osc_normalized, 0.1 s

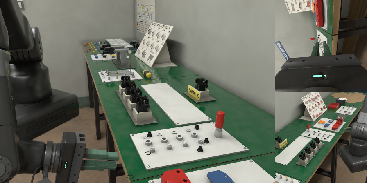R -34 -437 55, 72 -65 -27, -19 18 -96, 14. Base. Camera -393 -738 406, 79 50 -35, 54 -84 0

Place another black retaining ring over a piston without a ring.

[-0.006, 0.007, -0.024, -0.074, -0.081, 0.001, 0.74, 0.000, 0.000, 0.000]
